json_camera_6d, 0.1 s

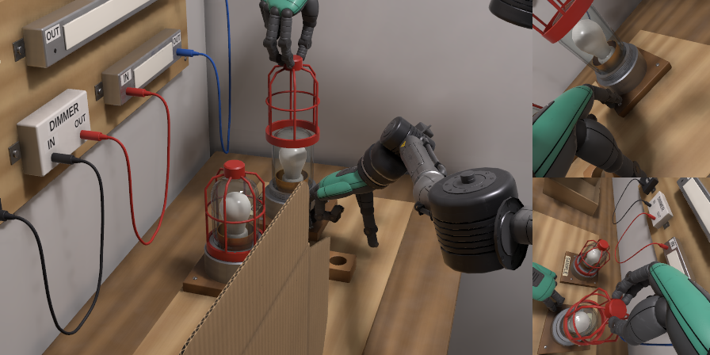R 44 -197 1356, 0 90 44, -69 32 -65, 23, tips 14 28 124, 25 66 125, 6 66 125, -10 43 56, -22 42 51. L 124 85 1383, -3 88 47, 83 28 -48, 96, tips 15 12 123, 23 -106 124, 7 -106 125, -10 -41 67, -21 -39 60. Base. Camera 736, -1 -90 -45
{"right": {"position": [0.044, -0.197, 1.356], "rotation": [0.727, 0.301, -0.617, -0.686, 0.321, -0.653], "gripper": 0.023, "thumb": [0.014, 0.028, 0.124], "index": [0.025, 0.066, 0.125], "middle": [0.006, 0.066, 0.125], "ring": [-0.010, 0.043, 0.056], "little": [-0.022, 0.042, 0.051]}, "left": {"position": [0.124, 0.085, 1.383], "rotation": [0.561, -0.370, 0.741, 0.827, 0.285, -0.484], "gripper": 0.096, "thumb": [0.015, 0.012, 0.123], "index": [0.023, -0.106, 0.124], "middle": [0.007, -0.106, 0.125], "ring": [-0.010, -0.041, 0.067], "little": [-0.021, -0.039, 0.060]}, "base": [0.000, 0.000, 0.000]}

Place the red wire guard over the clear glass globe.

{"right": {"position": [0.044, -0.171, 1.368], "rotation": [0.774, 0.277, -0.570, -0.633, 0.341, -0.695], "gripper": 0.008, "thumb": [0.016, 0.053, 0.115], "index": [0.021, 0.052, 0.120], "middle": [0.005, 0.053, 0.120], "ring": [-0.011, 0.042, 0.056], "little": [-0.021, 0.041, 0.051]}, "left": {"position": [0.123, 0.093, 1.387], "rotation": [0.555, -0.372, 0.744, 0.831, 0.283, -0.479], "gripper": 0.096, "thumb": [0.015, 0.012, 0.123], "index": [0.023, -0.106, 0.124], "middle": [0.006, -0.105, 0.126], "ring": [-0.010, -0.041, 0.067], "little": [-0.021, -0.038, 0.061]}, "base": [0.000, 0.000, 0.000]}
